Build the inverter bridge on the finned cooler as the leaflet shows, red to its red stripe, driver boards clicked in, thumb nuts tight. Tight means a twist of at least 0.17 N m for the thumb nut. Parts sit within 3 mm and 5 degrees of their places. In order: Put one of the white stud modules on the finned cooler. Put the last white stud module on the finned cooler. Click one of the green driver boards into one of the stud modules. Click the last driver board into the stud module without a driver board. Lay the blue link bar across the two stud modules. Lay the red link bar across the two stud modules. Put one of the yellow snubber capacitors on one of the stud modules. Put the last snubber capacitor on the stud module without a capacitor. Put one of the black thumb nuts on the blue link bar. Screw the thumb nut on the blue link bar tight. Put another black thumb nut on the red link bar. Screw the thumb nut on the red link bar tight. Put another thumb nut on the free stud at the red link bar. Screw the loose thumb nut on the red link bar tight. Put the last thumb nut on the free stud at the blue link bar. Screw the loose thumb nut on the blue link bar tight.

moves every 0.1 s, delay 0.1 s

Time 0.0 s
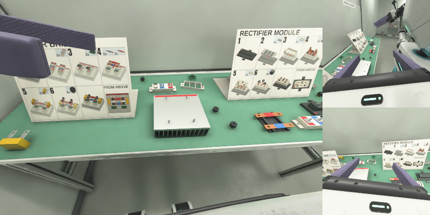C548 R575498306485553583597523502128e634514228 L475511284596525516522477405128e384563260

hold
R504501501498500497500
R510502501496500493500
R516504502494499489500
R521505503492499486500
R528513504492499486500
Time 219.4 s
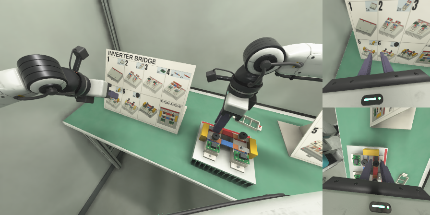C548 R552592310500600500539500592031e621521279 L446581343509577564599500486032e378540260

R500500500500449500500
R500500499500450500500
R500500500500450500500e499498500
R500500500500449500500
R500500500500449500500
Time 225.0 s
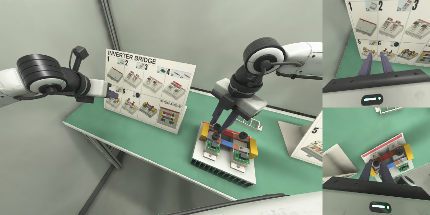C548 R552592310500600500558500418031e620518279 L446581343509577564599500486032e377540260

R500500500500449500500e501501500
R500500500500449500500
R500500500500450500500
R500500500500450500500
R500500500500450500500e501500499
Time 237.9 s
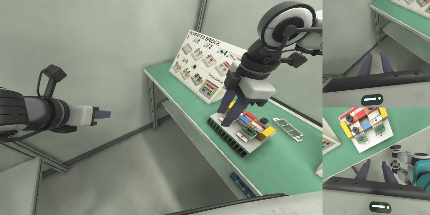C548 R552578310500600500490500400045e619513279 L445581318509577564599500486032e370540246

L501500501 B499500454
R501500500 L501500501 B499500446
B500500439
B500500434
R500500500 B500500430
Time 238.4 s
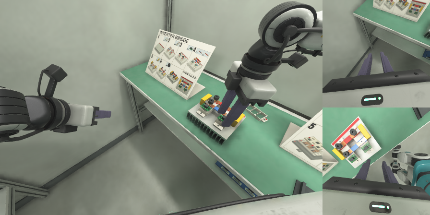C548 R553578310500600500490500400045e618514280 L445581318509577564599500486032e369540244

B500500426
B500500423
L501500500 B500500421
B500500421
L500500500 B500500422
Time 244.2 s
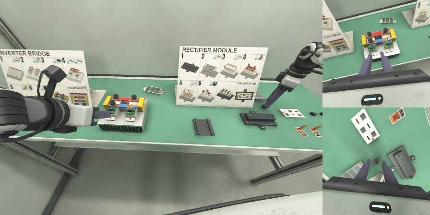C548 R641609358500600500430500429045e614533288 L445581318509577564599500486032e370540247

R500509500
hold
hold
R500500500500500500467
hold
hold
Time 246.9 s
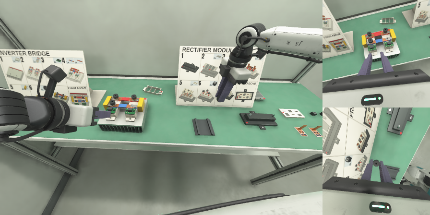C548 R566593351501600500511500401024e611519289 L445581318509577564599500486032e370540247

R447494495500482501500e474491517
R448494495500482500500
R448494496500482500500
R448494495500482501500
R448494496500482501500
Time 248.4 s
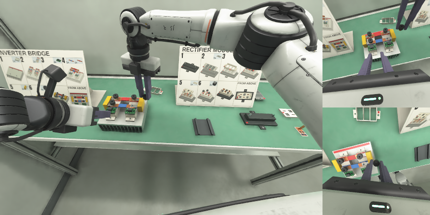C548 R478583343501600499592499460024e547516307 L445581318509577564599500486032e370540247

R465508497501488501500
R483516499501494501500
R494514501
hold
R500501500500500500500
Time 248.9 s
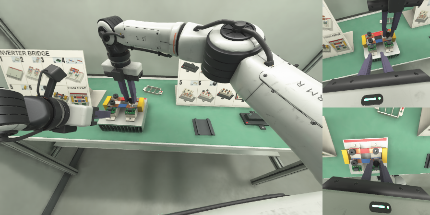C548 R465588342500600500597500475024e530521303 L445581318509577564599500486032e370540247

hold
hold
R500502500
R500504500
R500505500
R501504500
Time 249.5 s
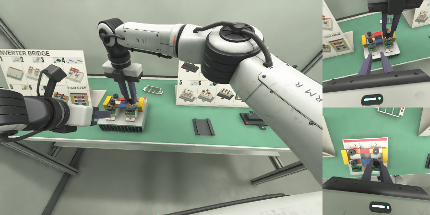C548 R465589342500600500597500475024e530521304 L445581318509577564599500486032e370540247

R501504500
R500505500
hold
hold
R500501501500521500500
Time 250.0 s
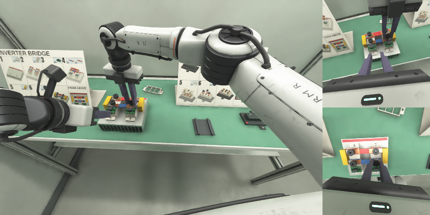C548 R465591342500600500597500475024e530522304 L445581318509577564599500486032e370540247

R500501501500542500500
R500501501500550500500
R500501501500550500500
R500501501500550500500
R500501501500550500500
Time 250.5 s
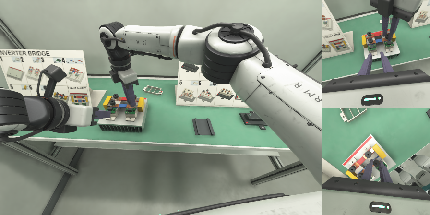C548 R465591342500600500550500414024e530521304 L445581318509577564599500486032e370540247

R501501501500550500500e498494499
R501501501500546500515
R501501500500528500507
R500501500500510500500
hold
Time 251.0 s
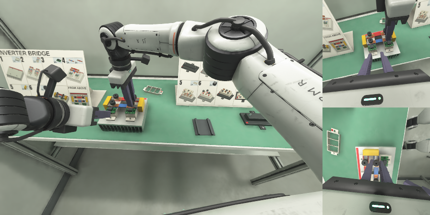C548 R465591342500600500480500402024e530519303 L445581318509577564599500486032e370540247

hold
R500500500
R500500500500496500500
R500500500500477500500
R500500500500457500500
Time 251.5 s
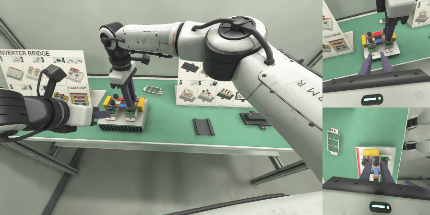C548 R465591342500600500486500401031e530519303 L445581318509577564599500486032e370540247

R500499500500448500500
R500499500500446500500
R500500500500446500500
R500501500500447500500
R500500500500447500500
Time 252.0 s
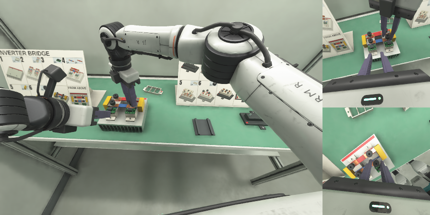C548 R465591342500600500576500435031e530521304 L445581318509577564599500486032e370540247

R500500500500447500500
R500500500501447500500
R500500500501446500500
R500500500500446500500
R500500501499447500500
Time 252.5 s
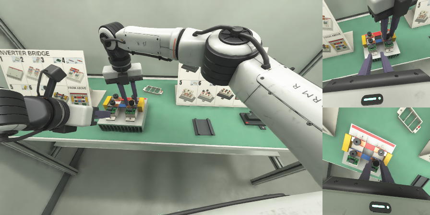C548 R465591342500600500595500531031e530522304 L445581318509577564599500486032e370540247

R500500500499447500500
R500500500500447500500
R500499500500447501500
R500500500500446501500
R500500500500446500500
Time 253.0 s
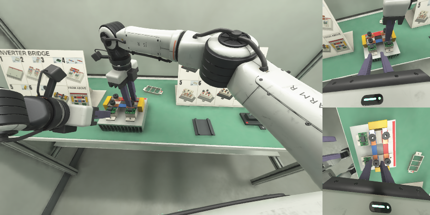C548 R465591342500600500523500597031e530524304 L445581318509577564599500486032e370540247

R500500500500447500500
R499500500500447500500
R500500500500447500500
R500500500500447500500
R500500500500446500500
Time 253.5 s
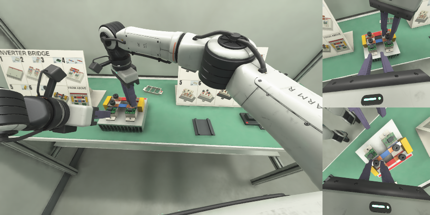C548 R465591342500600500429500570031e530525304 L445581318509577564599500486032e370540247

R500500500500446500500
R500500500500450500482
R500500500500469500500
R500500501500488500500
hold
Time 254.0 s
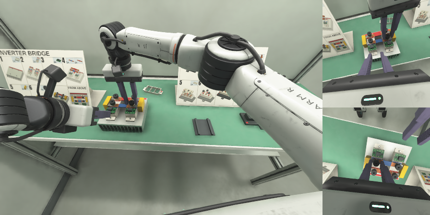C548 R465591342500600500400500498031e530526304 L445581318509577564599500486032e370540247

hold
hold
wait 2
R500500500500523500500
R500500500500546500500
R500500500500553500500
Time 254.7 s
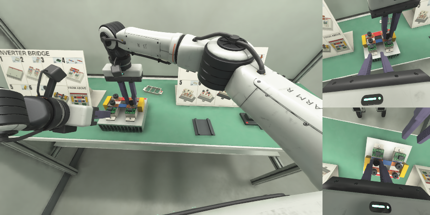C548 R465591342500600500401500511023e530526304 L445581318509577564599500486032e370540247

R500500500500553500500
R499500500500554500500
R499500500500554500500
R499500500500553500500
R499500501500553500500e498495499
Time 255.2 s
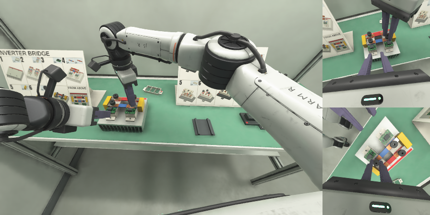C548 R465591342500600500458500591023e530525304 L445581318509577564599500486032e370540247

R499500501500554500500
R498500501500554500500
R498500502500554500500
R499500502501554500500
R499500502501554500500
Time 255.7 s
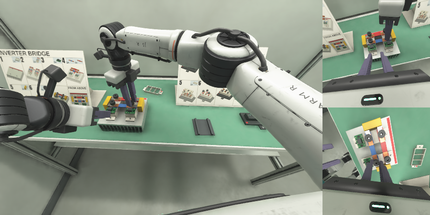C548 R465591342501600499556501583023e529524304 L445581318509577564599500486032e370540247

R499500502501554500500
R499500503501554500500
R500500503501554500500
R500500503501554500500
R500500503501554500500
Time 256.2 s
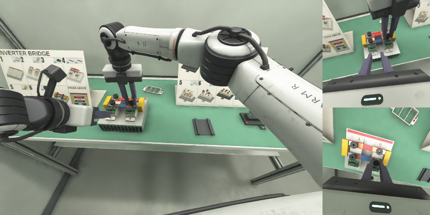C548 R465591342500600499600500494023e530523304 L445581318509577564599500486032e370540247

R500500503501554499500
R501500503500553499500
R501500503500553500500
R501500502500554499500
R501500502500554499500
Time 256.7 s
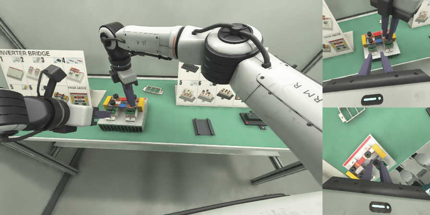C548 R465591342499600500547500412023e530521304 L445581318509577564599500486032e370540247

R502500502500550499514
R502500501500531500508
R502500501500511500500
hold
hold
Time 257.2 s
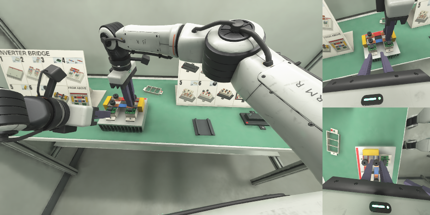C548 R465591342500600500479500402034e530520303 L445581318509577564599500486032e370540247

hold
R499500500500496500500
R499500500500477500500
R500500500500457500500
R500500500500448500500
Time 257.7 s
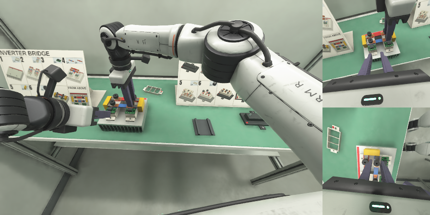C548 R465591342500600500495500400031e529520303 L445581318509577564599500486032e370540247

R500500500501447500500
R500500500501447500500
R500500500500446500500
R500500500500446500500
R500500500500447500500
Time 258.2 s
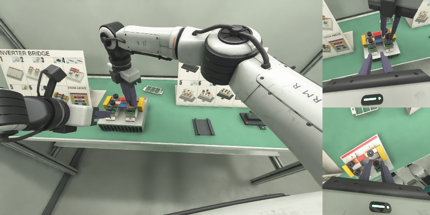C548 R465591342500600500582500443031e530522304 L445581318509577564599500486032e370540247

R501500500500447500500
R500500500500447500500
R500500500500447500500
R500500500500446500500
R500500500500446500500
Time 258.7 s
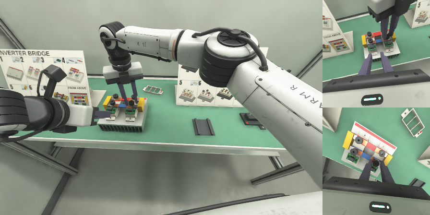C548 R465591342500600500592500540031e530524304 L445581318509577564599500486032e370540247

R500500500500447500500
R500500500500447500500
R500500500500447500500
R500500500500447501500
R500500500500446501500
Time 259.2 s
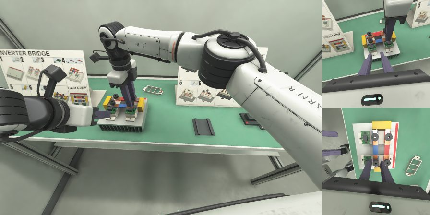C548 R465591342501600500513500599031e530525304 L445581318509577564599500486032e370540247

R500500500500446500500
R500500500500447499500
R499500500500447500500
R500500500500447500500
R501500500500447500500
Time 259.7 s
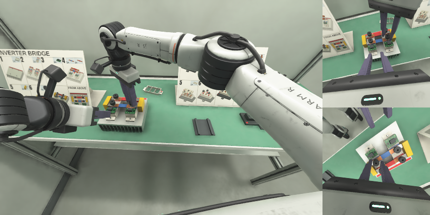C548 R465591342500600500422500563031e530526304 L445581318509577564599500486032e370540247

R500500500500450500482
R500500500500468500500
R500500500500488500500
hold
hold
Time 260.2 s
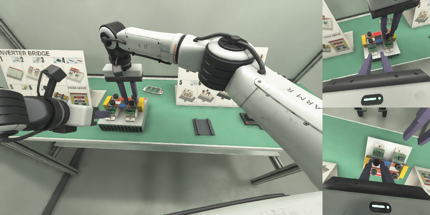C548 R465591342500600500400500498025e530526305 L445581318509577564599500486032e370540247

R500500500
hold
hold
hold
R500500500500522500500
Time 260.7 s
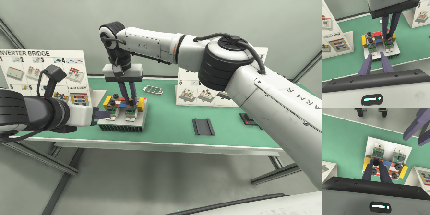C548 R465591342500600500400500498022e530526305 L445581318509577564599500486032e370540247

R500500500500545500500
R500500500500553500500
R500500500500553500500e500494499
R499500500500553500500
R499500500500554500500
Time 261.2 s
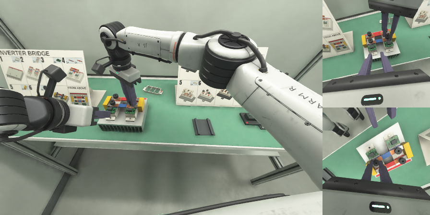C548 R465591342500600500432500574022e530525304 L445581318509577564599500486032e370540247

R499500500500554500500
R499500501500553500500
R499500501500553500500
R499500501500554500500
R499500502500554500500
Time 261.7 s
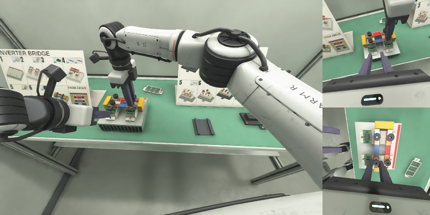C548 R465591342500600500528500596022e530524304 L445581318509577564599500486032e370540247

R499500502501554500500
R499500502501554500500
R499500502501554501500
R499500503501553500500
R500500503501553500500
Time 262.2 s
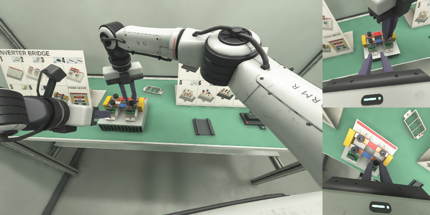C548 R465591341500600499597500525022e530523304 L445581318509577564599500486032e370540247

R500500503501554500500
R500500503501554500500
R500500503501554500500
R501500503501554500500
R501500503500554499500
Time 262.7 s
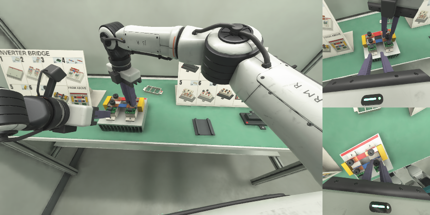C548 R465591342499600500572500430022e530521304 L445581318509577564599500486032e370540247

R501500502500554499500
R501500502501553499500
R502500502500549499515
R502500502500531500509
hold
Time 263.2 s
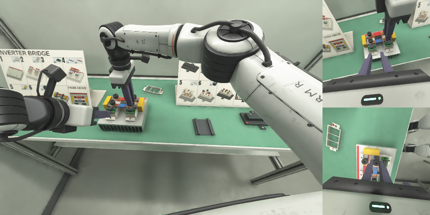C548 R465591342499600500485500401022e529520303 L445581318509577564599500486032e370540247

R501500501500502499500
hold
R500500500
R500500500500496500500
R500500500500477500500
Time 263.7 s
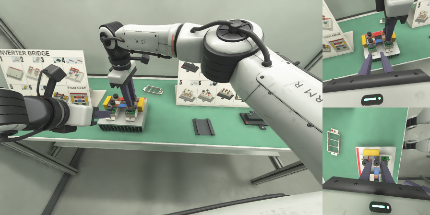C548 R465591342500600500481500402031e529520303 L445581318509577564599500486032e370540247

R500500500500456500500
R500500500500448500500
R501500500500447500500
R500500500500447500500
R500500500500446500500
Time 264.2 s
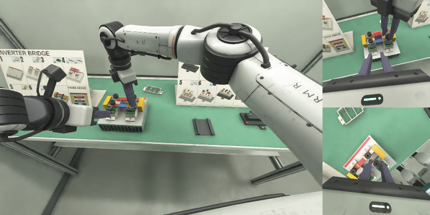C548 R465591342500600500561500421031e529521303 L445581318509577564599500486032e370540247

R500500500500446501500
R500500500500447501500
R500500500500447500500
R500500500501446500500
R500500500500446500500
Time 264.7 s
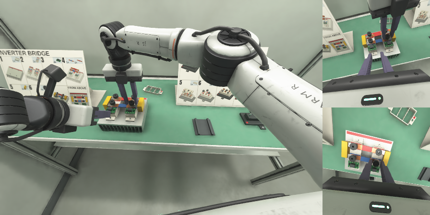C548 R465591342500600500599500512031e530523304 L445581318509577564599500486032e370540247

R500500500500447500500
R499500500500447500500
R500500500500447500500
R500500500500447500500
R501500501500447500500
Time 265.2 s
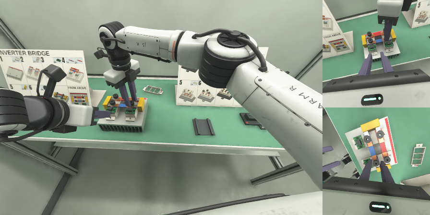C548 R465591342500600500542500591031e530524304 L445581318509577564599500486032e370540247

R500500500500446500500
R500500500500446500500
R500500500500447500500
R500500500500447500500
R500500500500447500500
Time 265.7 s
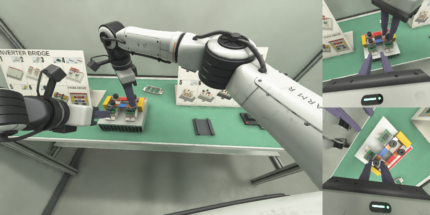C548 R465591342500600500444500583031e530525304 L445581318509577564599500486032e370540247

R500500500500447500500
R500500500500446500500
R500500500500450500481
R500500500500468500500
R500500500500488499500
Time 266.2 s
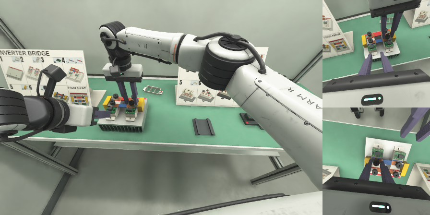C548 R465591342500600500400500501031e531526305 L445581318509577564599500486032e370540247

hold
R500500500500500500500
hold
hold
hold
hold
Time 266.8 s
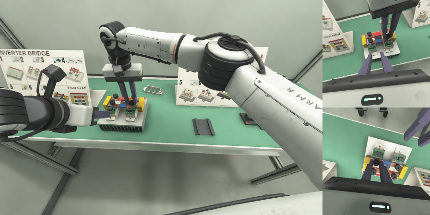C548 R465591342500600500400500496023e530526304 L445581318509577564599500486032e370540247

R500500500500523500500
R500500500500546500500
R500500500500553500500
R500500500500553500500
R499500500500554500500
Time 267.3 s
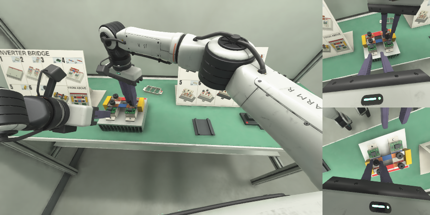C548 R465591342500600500418500557023e530526304 L445581318509577564599500486032e370540247

R499500500500554500500e498495499
R499500500500553500500
R499500501500554500500
R499500501500554500500
R499500501500554500500
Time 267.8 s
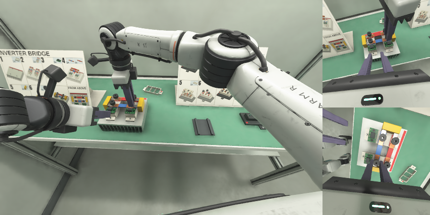C548 R465591342500600500507500600023e530524304 L445581318509577564599500486032e370540247

R499500501500554500500
R499500502500554501500
R499500502500554501500
R499500502501554500500
R499500503501554500500
